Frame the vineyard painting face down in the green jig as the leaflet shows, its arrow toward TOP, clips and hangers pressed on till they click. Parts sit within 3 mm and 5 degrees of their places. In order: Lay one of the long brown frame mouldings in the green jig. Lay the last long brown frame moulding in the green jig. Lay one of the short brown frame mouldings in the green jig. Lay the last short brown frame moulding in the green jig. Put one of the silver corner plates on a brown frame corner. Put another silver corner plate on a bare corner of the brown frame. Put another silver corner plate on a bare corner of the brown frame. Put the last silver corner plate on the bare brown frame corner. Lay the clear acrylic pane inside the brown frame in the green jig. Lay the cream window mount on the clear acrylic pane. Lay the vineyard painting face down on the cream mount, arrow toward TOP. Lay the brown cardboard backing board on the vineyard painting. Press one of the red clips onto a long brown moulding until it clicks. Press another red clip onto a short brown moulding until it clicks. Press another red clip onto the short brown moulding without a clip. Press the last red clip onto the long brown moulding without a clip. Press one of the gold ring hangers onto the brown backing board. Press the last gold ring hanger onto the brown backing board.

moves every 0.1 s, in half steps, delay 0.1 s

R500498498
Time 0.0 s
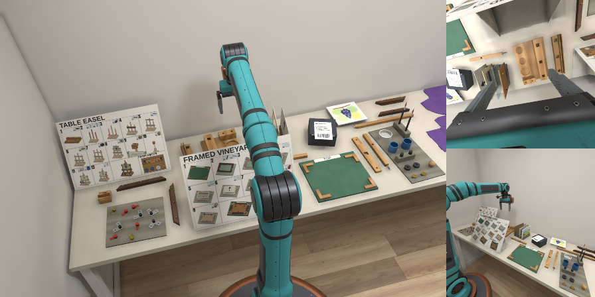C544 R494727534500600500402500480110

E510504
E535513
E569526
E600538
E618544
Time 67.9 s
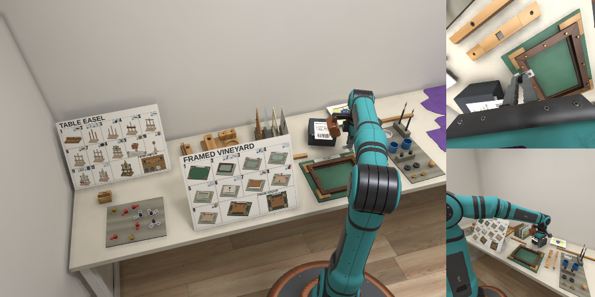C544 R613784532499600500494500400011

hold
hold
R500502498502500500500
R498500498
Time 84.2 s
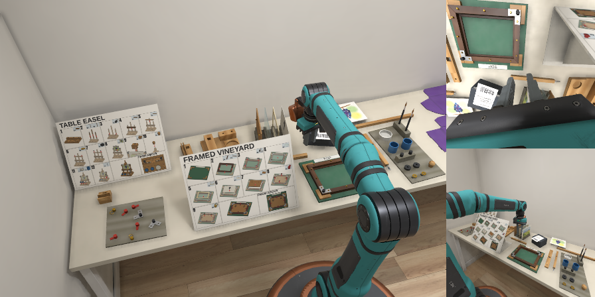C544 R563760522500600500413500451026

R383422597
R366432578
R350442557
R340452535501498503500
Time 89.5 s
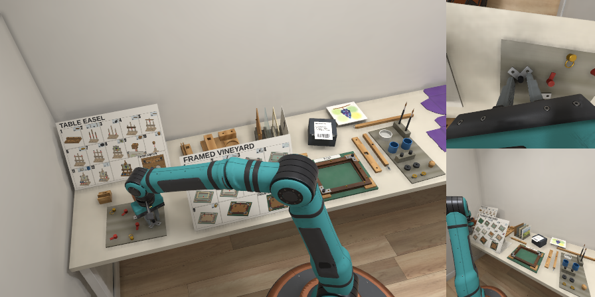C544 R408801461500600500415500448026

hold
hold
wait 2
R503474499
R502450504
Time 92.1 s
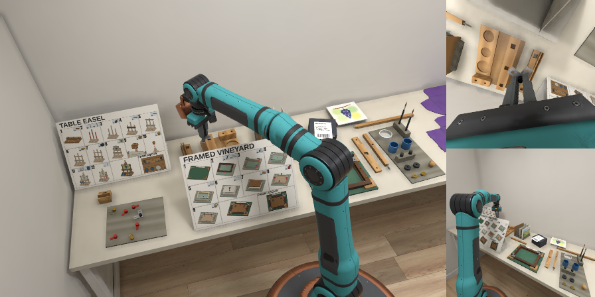C544 R463755530500600500434500424011

R673498532500488500500
R675500530502488499500
R675504527502488499500
R675510522502488499500
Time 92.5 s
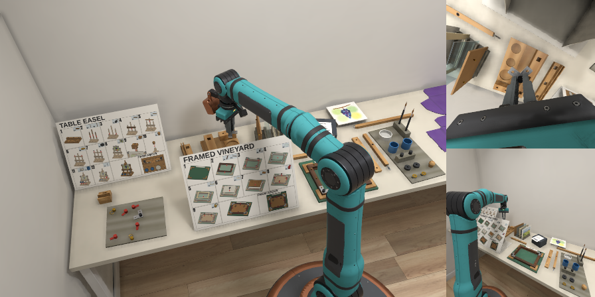C544 R490755535499600500439499421011

R675518515502488499500
R676526505500486497500
R674536494501486497500
R669546484501484497500
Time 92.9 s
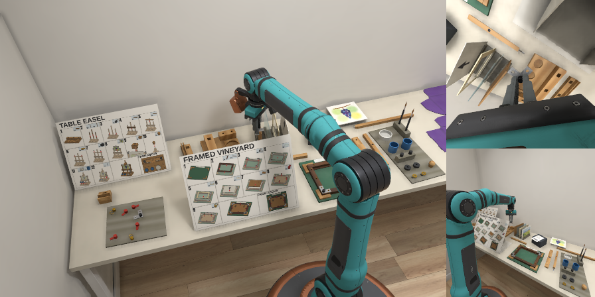C544 R517757538499600500445499417011

R663558473501484497500
R657568461501482497500
R647578447502482499500
R639586438500482500500
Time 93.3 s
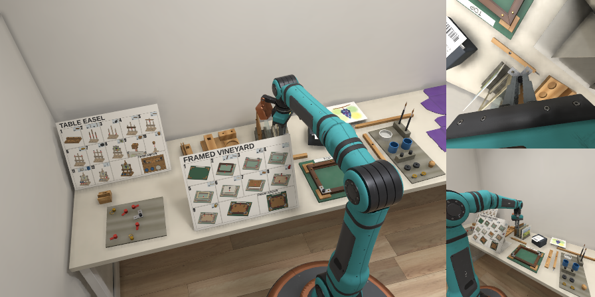C544 R543765535499600500452500412011

R624594430500484500500
R607598431499484498500
R574592445501488497500
R545578463
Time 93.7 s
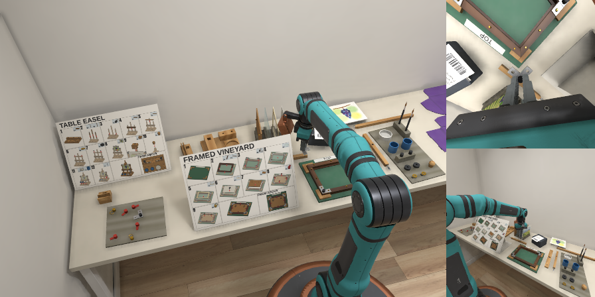C544 R561777527499600500460500408011

R520552481
hold
hold
hold
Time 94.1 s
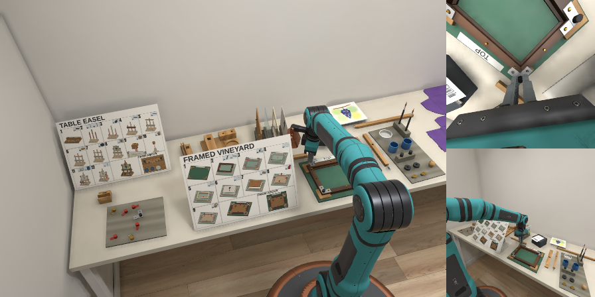C544 R569790521500600500464500407011

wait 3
R499500498
R497500499
hold
hold
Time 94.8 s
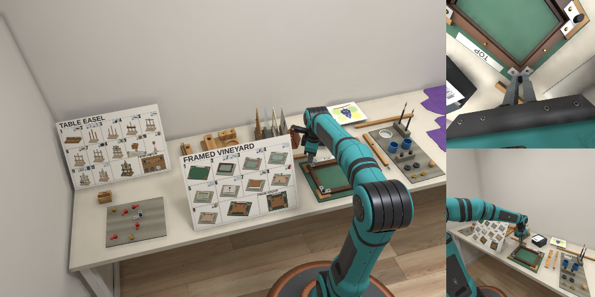C544 R569790521500600500464500407011

hold
R499510498
R499524498
R499530498
R499528498500502500500
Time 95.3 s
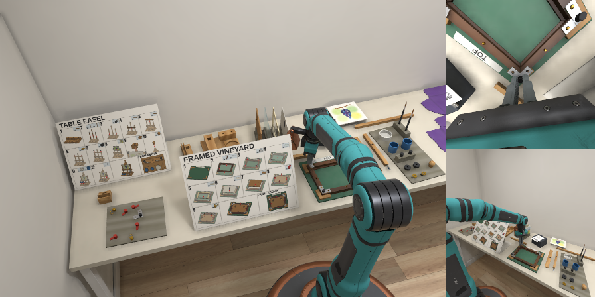C544 R569792521500600500464500407011

R499524498
R499520496
hold
hold
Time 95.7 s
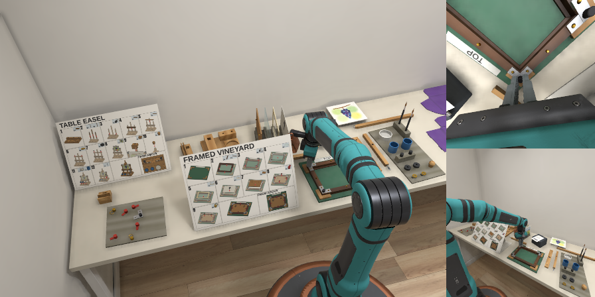C544 R569796521500600500463500407011

R501500497
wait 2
R501500497500500500518
hold
R500500500
R500498500
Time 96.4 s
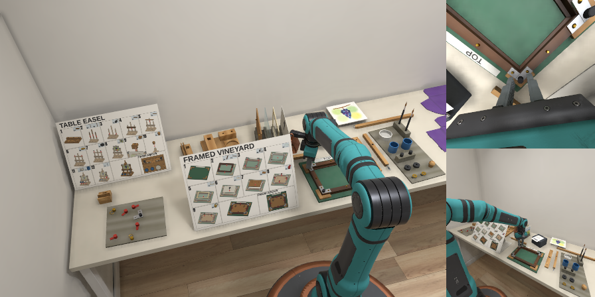C544 R569797521500600500463500407029

R500486500
R499464498
R490434506
R473402519500502500503
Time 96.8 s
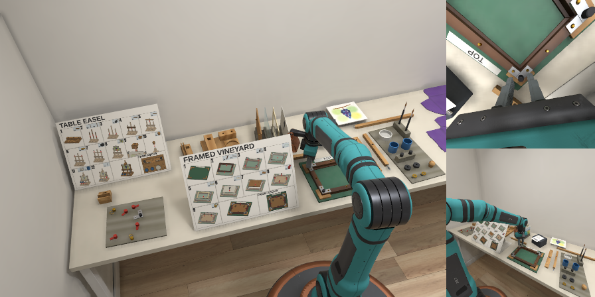C544 R569794521500600500463500407029

R447388539500504500500
R418384554500506500494
R394392563500506500500
R377400563500508500500
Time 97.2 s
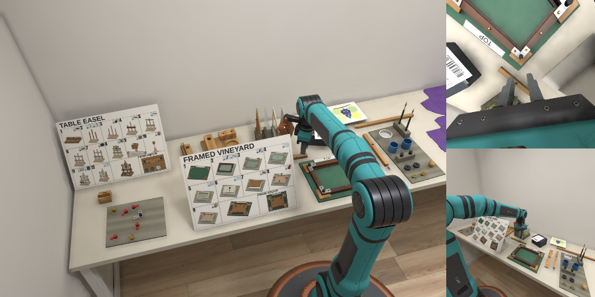C544 R560778527500600500461500408026

R363412555500508500500
R353420543500508500500
R345432531501508502500
R338442521501508502500
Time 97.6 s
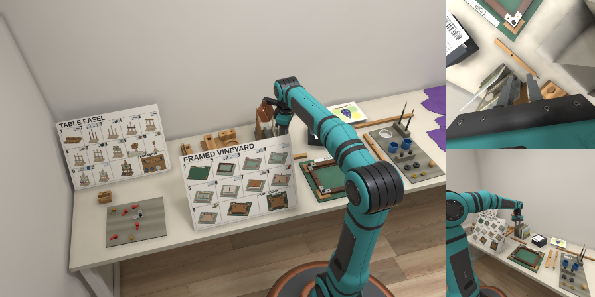C544 R539764536501600500457501410026

R333452509
R329462498498506501500
R328472488499506503500
R328480480499506503500
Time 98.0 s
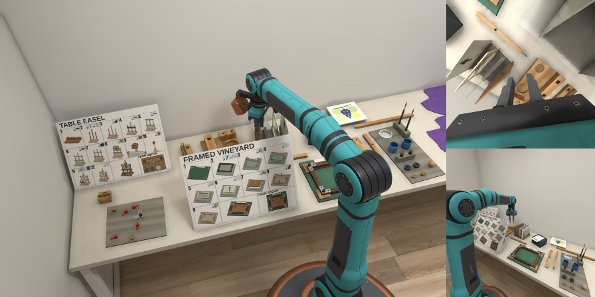C544 R513756538501600500454501411026

R328488473501506502500
R328494467
R328498464499506503500
R328498462
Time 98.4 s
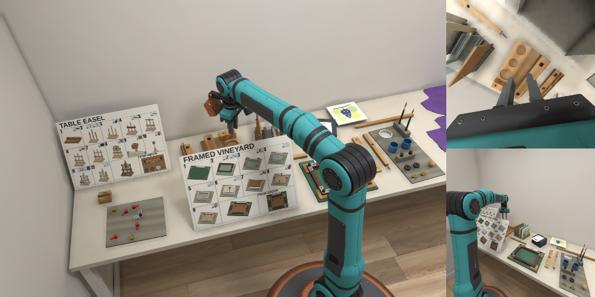C544 R487755534501600501451501413026

R327500462499506503500
R329500462
R331502459500506500500
R332504455
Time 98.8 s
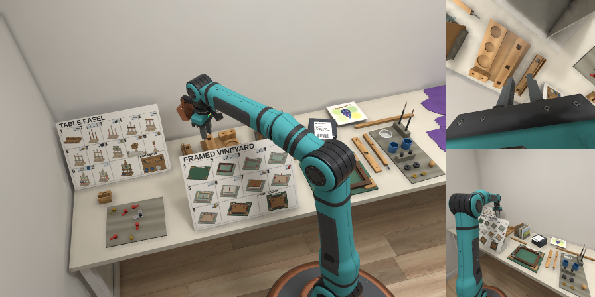C544 R460755529500600501449501414026

R335510447498506501500
R339518439499506503500
R345526428499506503500
R353536417499506503500
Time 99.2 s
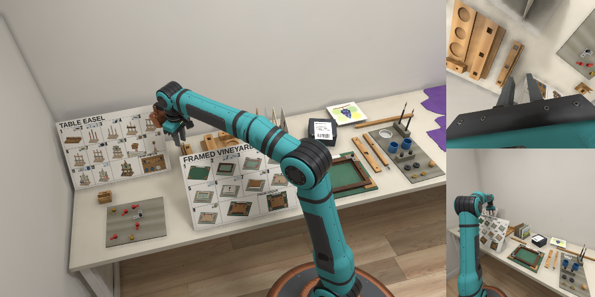C544 R434756521500600500446501416026

R363546405498506501500
R376556394500508500500
R389564384500508500500
R404572377501508502500
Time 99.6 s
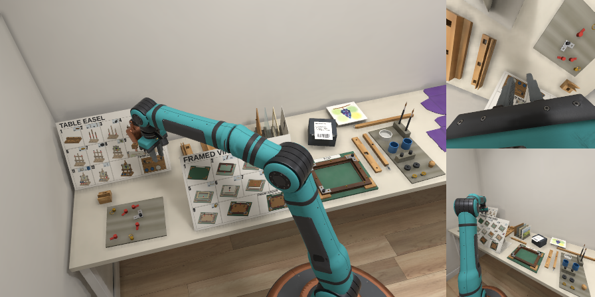C544 R412764507501600500443501418026

R421578370500506503500
R434586366500506503500
R449588364498506501500
R460592368498506501500
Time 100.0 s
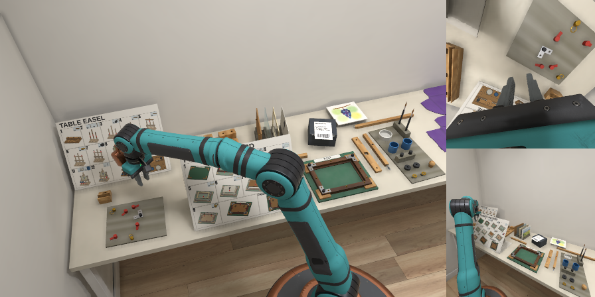C544 R399777487500600501440501420026

R472588389498506501500
R483578422
R491558456
R498534481
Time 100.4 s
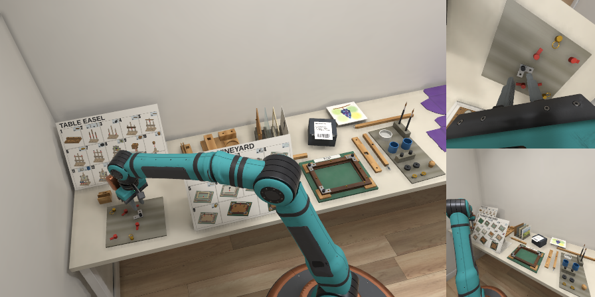C544 R394791470500600500438500422026

R501514492
hold
hold
hold
hold
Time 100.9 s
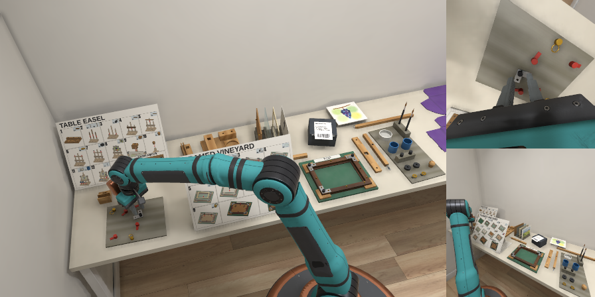C544 R394794469500600500438500422026

hold
R503496500
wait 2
R504510499
R504526499
R504538499
R502540499
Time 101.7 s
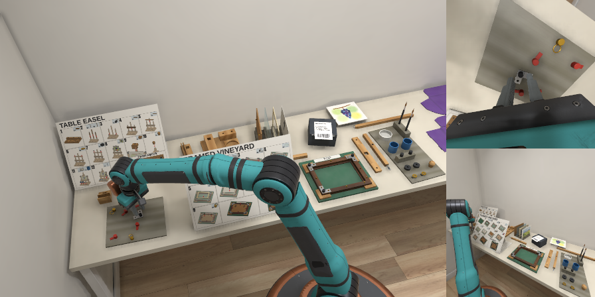C544 R394796469500600500438500422026

R502530499
hold
hold
hold
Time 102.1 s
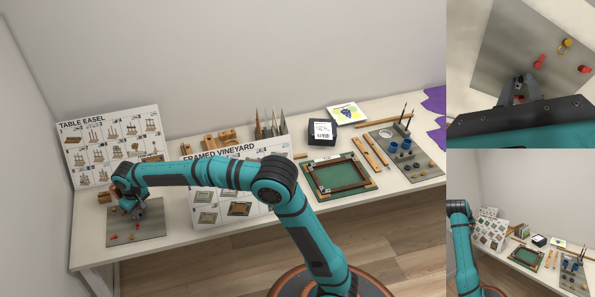C544 R394801469500600500438500422026

R502496499500500500474
hold
hold
hold
hold
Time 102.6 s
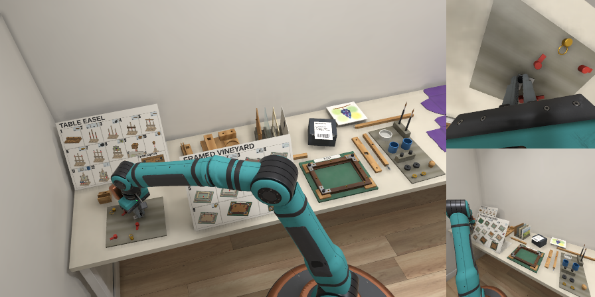C544 R394801469500600500438500422011

hold
R502474499
R506448501
R522412518
R545390538
R570380562500502500500
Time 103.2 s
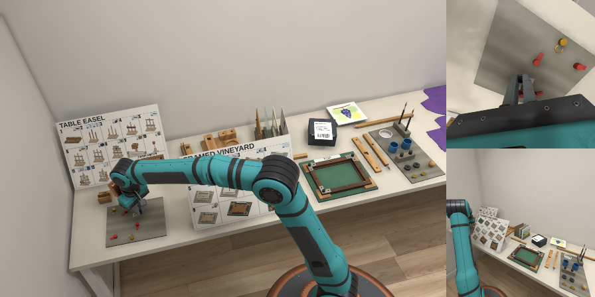C544 R395795469500600500438500422011

R589382580
R602390590
R608394593502502499500
R611396593502504499500
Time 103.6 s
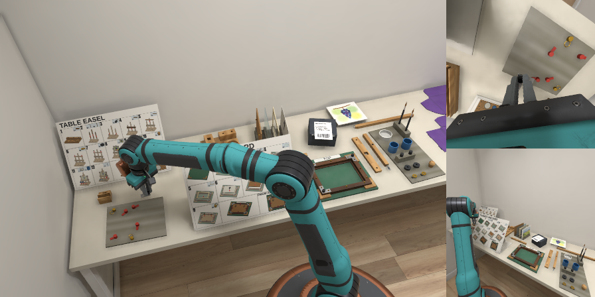C544 R407778481500600499437499422011

R615398592
R623404591
R630412587502502499500
R637418583
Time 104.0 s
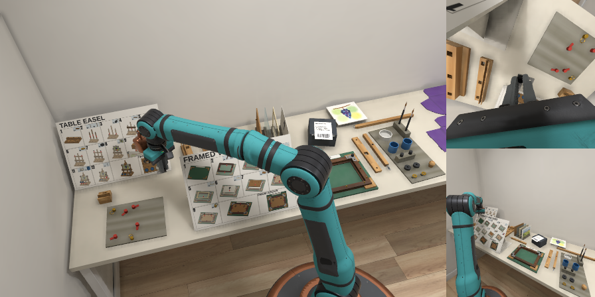C544 R424762495500600500436499423011

R642426579502504499500
R651434574
R656444570500504500500
R663452563
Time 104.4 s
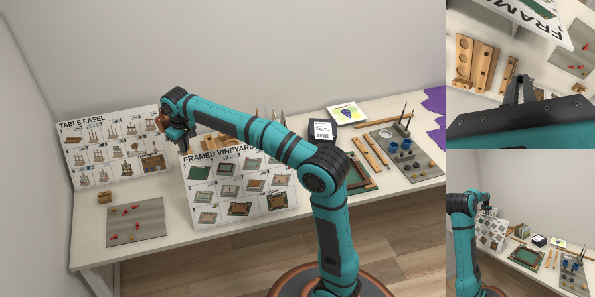C544 R446750508500600500435500424011

R665460559502504499500
R668470552
R673478548502504499500
R675486543
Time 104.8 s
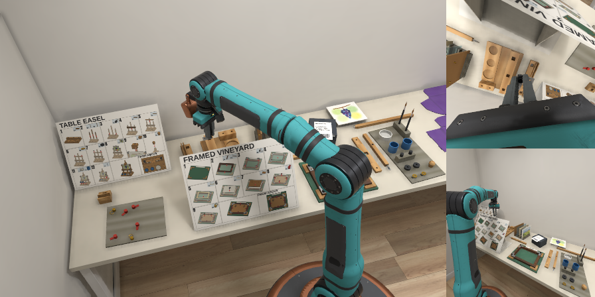C544 R471744518499600500433499425011

R676492538501504499500
R677498531
R679504526500504497500
R679512520
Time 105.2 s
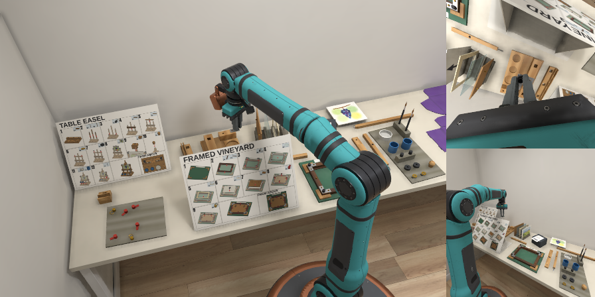C544 R494742524499600500432499426011

R678516512
R678524502501502499500
R677528495501504499500
R677536486
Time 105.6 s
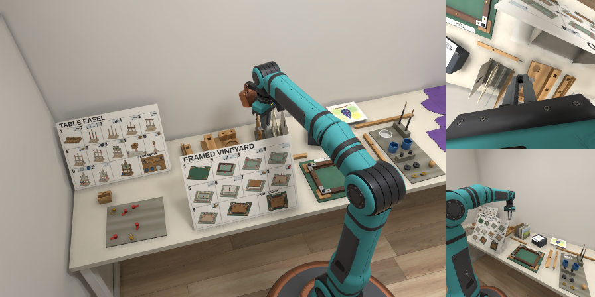C544 R525744527499600500431499428011

R674542479
R672548470500502497500
R667552462500502497500
R663558455
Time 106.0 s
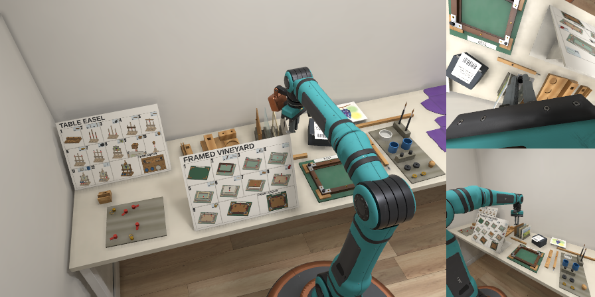C544 R552751525499600500430499429011

R659562447500504497500
R654568440
R651572436
R648574432501502499500
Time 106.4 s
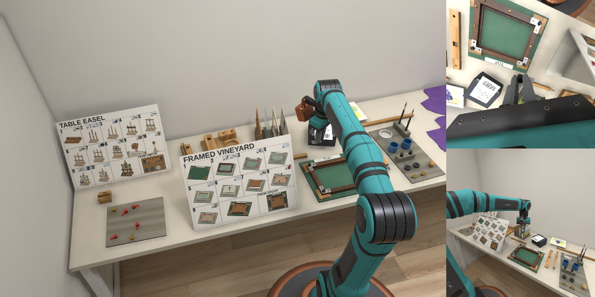C544 R577760518499600500429499430011

R648574432
R648574429
R646576430500502497500
R642578431
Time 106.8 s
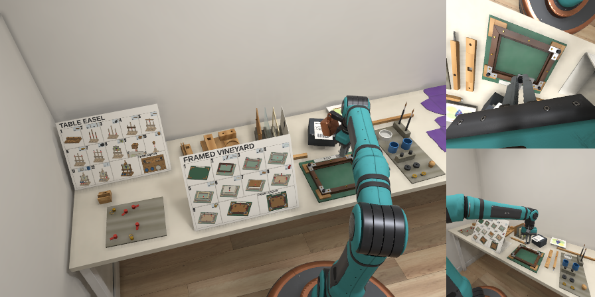C544 R600772507498600500428499431011

R632578435
R599576451
R564568467
R531548485
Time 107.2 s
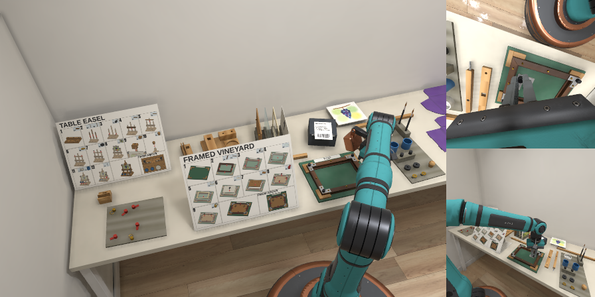C544 R619782499499600501427499431011

hold
hold
R500502497
R500500497500502500500
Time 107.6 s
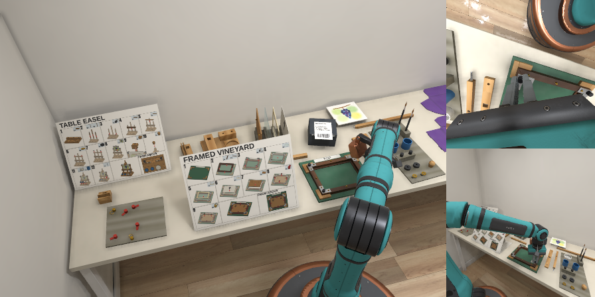C544 R625790496500600500427500431011

hold
hold
hold
hold
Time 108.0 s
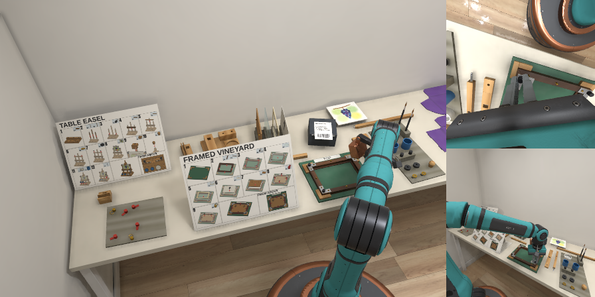C544 R625790496500600500427500432011

hold
R499498499
R497500497
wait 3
R501510499500494500500
R503524500500488500500
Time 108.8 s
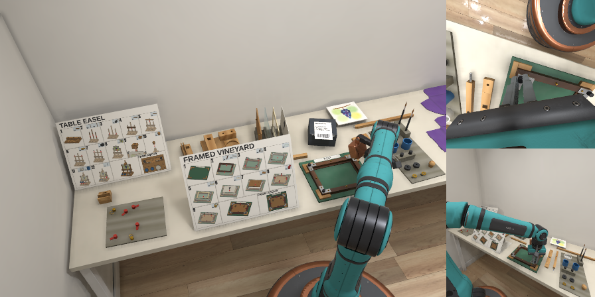C544 R624790496500600500427500432011

R503530500500488500500
R501528501
R500524500
R499520499
